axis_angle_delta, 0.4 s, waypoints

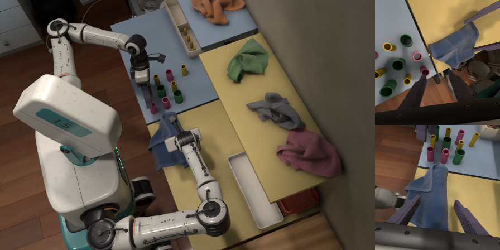R 368 112 85, 0 51 -86, 100 1 1, 92. L 310 296 134, -7 -30 -95, -23 -92 31, 60. Base. Camera 267 -600 1515, 9 46 -88, 93 -35 -9

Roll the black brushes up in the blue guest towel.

right position: 0.3 2.4 -0.8; rotation: -0.94 0.05 0.35 6.1
left position: -0.1 0.4 0.0; rotation: -0.24 0.94 -0.25 0.2
base: 0.0 0.0 0.0
